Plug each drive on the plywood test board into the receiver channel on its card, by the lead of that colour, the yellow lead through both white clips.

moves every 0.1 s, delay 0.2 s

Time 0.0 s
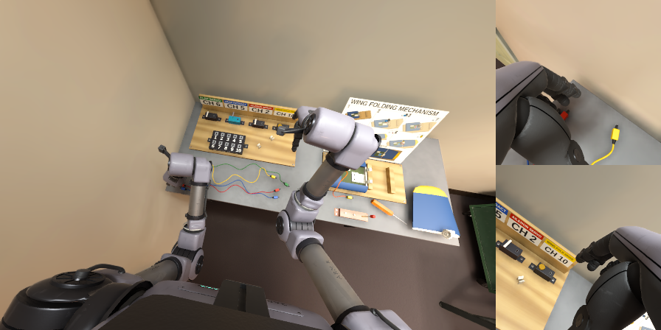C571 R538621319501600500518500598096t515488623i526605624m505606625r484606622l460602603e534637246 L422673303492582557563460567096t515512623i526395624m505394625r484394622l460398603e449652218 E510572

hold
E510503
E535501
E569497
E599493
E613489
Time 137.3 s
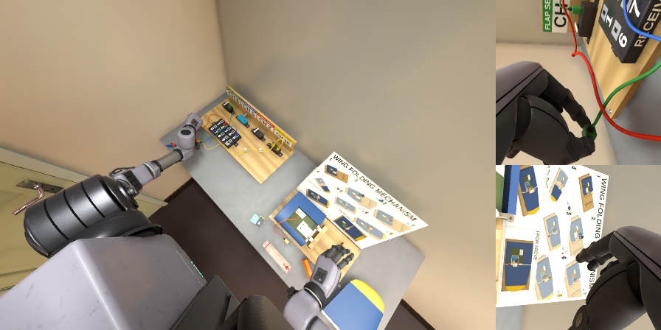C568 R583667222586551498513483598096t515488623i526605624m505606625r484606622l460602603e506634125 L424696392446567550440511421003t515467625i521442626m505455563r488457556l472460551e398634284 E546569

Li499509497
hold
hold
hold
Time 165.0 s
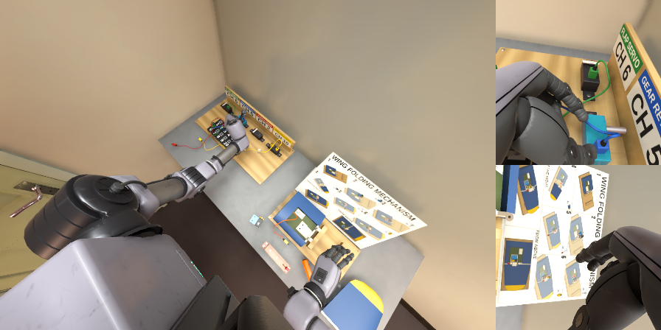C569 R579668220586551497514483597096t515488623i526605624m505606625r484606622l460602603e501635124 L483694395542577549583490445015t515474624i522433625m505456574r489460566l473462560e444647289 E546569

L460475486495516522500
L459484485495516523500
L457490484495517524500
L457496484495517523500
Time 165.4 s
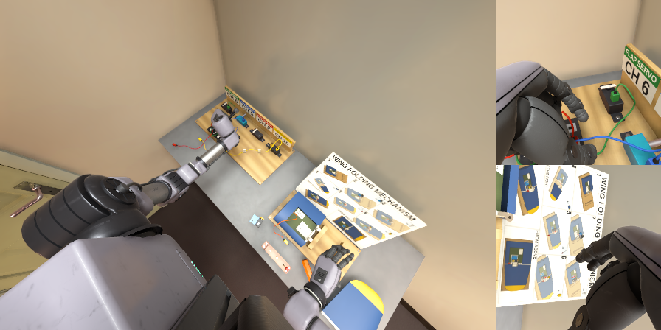C569 R579668220586551497514483597096t515488623i526605624m505606625r484606622l460602603e501635124 L466686389525590536568510428015t515474624i522433625m505456574r489460566l473462560e427648286 E546569

L457499483495517524500
L456503483495517524500
L457507483495517524500
L457512483495517524500
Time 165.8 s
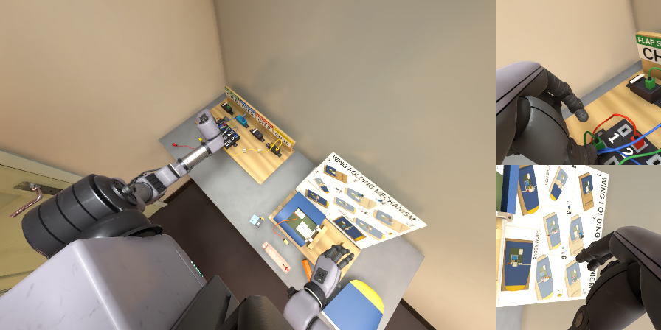C569 R579668220586551497514483597096t515488623i526605624m505606625r484606622l460602603e501635124 L447686381500597526543523413015t515474624i522433625m505456574r489460566l473462560e408643283 E546569

L457516482495517524500
L456520481494517524500
L457521482494517524500
L458521483495517524500
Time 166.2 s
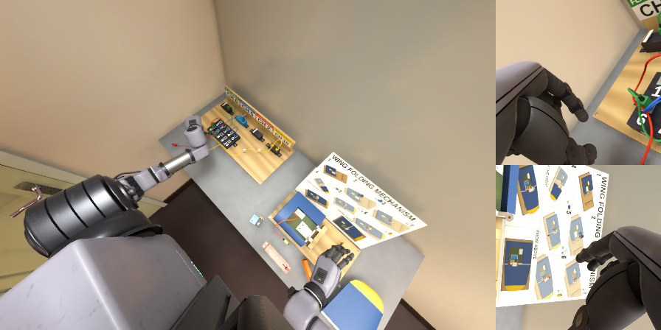C569 R579669220586551497514483597096t515488623i526605624m505606625r484606622l460602603e501635124 L430692375476595522515526405015t515474624i522433625m505456574r489460566l473462560e393637279 E546569

L456522481495518524500
L458521482495517523500
L461519483495515521500
L469515487496512517500
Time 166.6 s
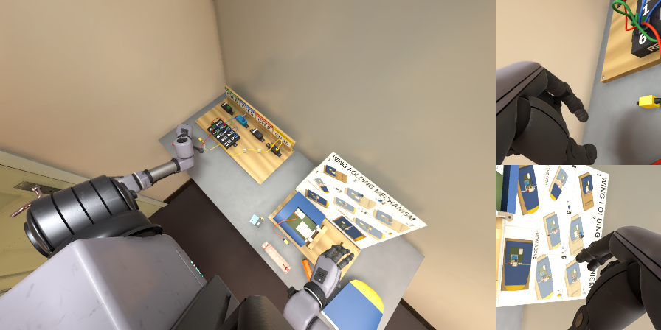C569 R579669220586551497514483597096t515488623i526605624m505606625r484606622l460602603e501635124 L411700367451584525483519403015t515474624i522433625m505456574r489460566l473462560e384631274 E546569

L477511490498509512500
L489506495499505506500
L496502498
hold
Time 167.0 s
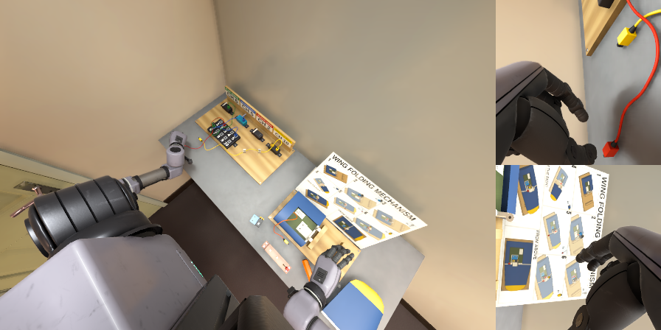C569 R579668220586551497514483597096t515488623i526605624m505606625r484606622l460602603e501635124 L401704363440574529467510406015t515474624i522433625m505456574r489460566l473462560e380629271 E546569

L500500500
hold
L499501501500499500500
L497503502500497500500
L492507505500495500500
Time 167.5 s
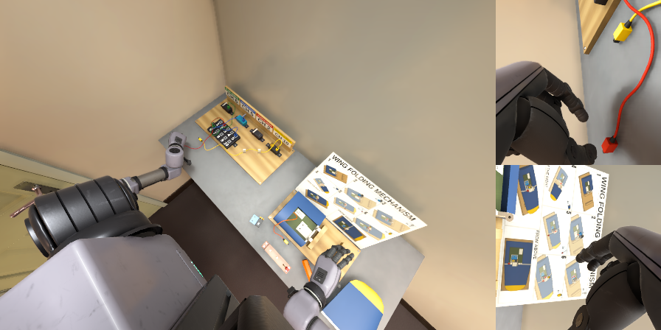C569 R579668220586551497514483597096t515488623i526605624m505606625r484606622l460602603e501635124 L401705363440574529468510406015t515474624i522433625m505456574r489460566l473462560e380629271 E546569

L488513507500493500500
L485516508500492500500
L485519507500492500500
L488517506500494500500
